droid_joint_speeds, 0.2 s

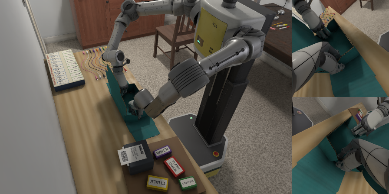R joints 65 52 -94 86 -72 35 108, 567 -144 19, 20 -13 -97, -16 97 -16, 0, tips 17 40 134, 25 54 134, 2 53 134, -11 47 60. L joints 89 40 -135 103 5 -3 74, 529 80 21, 2 14 -99, -13 98 14, 0, tips 18 -45 133, 25 -59 134, 7 -59 135, -11 -43 71. Torso joints 758. Base. Camera 779 806 911, -27 -67 -69, -94 35 3

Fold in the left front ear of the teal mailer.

[0.00, 0.00, 0.00, 0.00, 0.00, 0.00, -0.01, 1.00, 0.000, 0.000, 0.000, 0.000, 0.000, 0.000, -0.002, 0.029, 0.020, 0.000, 0.000, 0.000, -0.01, 0.10, 0.07, 0.22, -0.13, -0.38, -0.01, 1.00, 0.000, 0.000, 0.000, 0.000, 0.000, 0.000, 0.000, 0.000, 0.000, 0.000, 0.000, 0.000, 0.000, 0.000, 0.000, 0.00]
